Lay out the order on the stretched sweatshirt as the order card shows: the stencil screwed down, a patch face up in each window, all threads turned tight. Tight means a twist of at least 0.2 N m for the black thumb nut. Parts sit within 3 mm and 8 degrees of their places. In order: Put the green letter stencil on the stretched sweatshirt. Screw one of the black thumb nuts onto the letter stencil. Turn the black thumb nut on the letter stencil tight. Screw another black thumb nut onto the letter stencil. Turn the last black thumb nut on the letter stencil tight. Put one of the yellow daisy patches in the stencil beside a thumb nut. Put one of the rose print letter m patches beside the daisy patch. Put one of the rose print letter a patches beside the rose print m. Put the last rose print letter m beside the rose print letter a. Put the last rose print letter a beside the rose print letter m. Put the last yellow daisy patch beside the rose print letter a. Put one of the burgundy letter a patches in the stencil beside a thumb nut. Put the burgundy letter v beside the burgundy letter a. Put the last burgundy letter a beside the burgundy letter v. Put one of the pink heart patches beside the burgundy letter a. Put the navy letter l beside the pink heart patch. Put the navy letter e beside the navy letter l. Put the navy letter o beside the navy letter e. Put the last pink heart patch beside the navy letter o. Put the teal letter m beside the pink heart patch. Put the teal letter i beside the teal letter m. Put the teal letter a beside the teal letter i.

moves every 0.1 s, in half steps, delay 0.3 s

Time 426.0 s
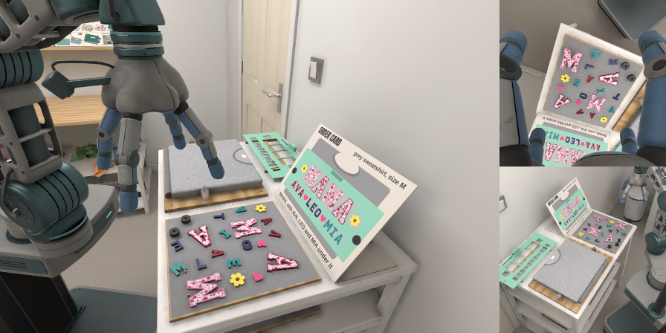C530 R467552339500600500511500599160t500407658i593500658m500593658r407500658e403515356

hold
R500494500
R500480500e500482500
R500464500e500464500
R500452500e500454500
R500448500e503456500
R500452500e503456500
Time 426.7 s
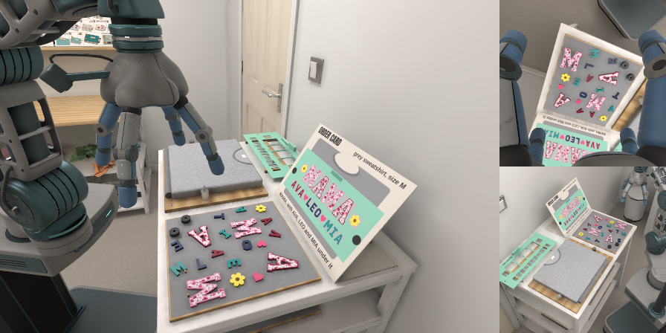C530 R467550339500600500511500599160t500407658i593500658m500593658r407500658e403514356

R500464500e497458500
Re494468500
R500496500
hold
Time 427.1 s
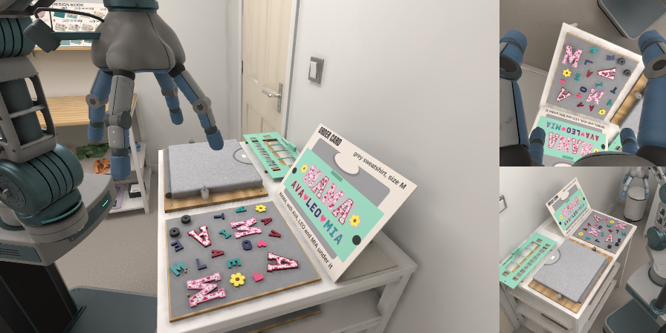C530 R467539339500600500511500599160t500407658i593500658m500593658r407500658e404504356

R500498500
hold
hold
B500500501
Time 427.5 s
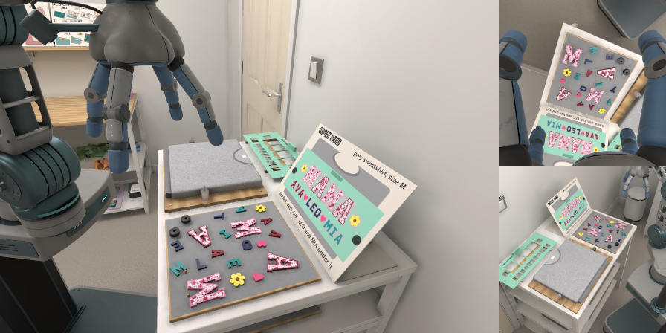C530 R467537339500600500511500599160t500407658i593500658m500593658r407500658e403500356

B500500504
B500500511
B500500518
B500500524
B500500529
B500500535
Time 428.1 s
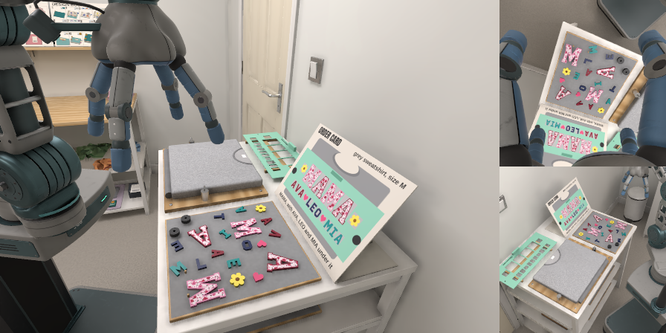C530 R467537340500600500510500600160t500407658i593500658m500593658r407500658e403500357

R500500503 B500500541
B500500546
B500500551
B500500555
